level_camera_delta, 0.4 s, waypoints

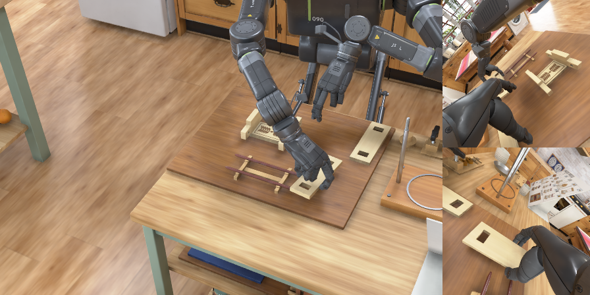R 159 1188 1216, -1 100 0, 81 0 -59, 54, tips 15 12 125, 24 81 126, 7 80 125, -10 43 56, -22 42 51. L 224 1131 1443, 0 100 0, 62 0 78, 96, tips 15 12 123, 23 -106 124, 6 -106 125, -10 -40 66, -22 -39 60. Base. Camera 1251, -4 66 75, 100 6 0

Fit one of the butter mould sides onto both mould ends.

R458479525475513497485t501512499i500495500m500495499r500500501l500500501 L499500500t501499500i500500500m500500500r500500500l500500500 B500500500
